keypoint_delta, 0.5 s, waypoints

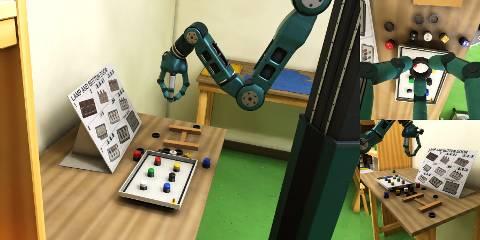R 12 451 1182, 0 100 0, 83 0 -56, 26, tips 0 -20 152, 19 11 152, -19 11 152. Base. Camera 696, 4 42 91, 100 -9 0

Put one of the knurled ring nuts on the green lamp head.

R462612358509499477495499522t500509497i490494495m511493495
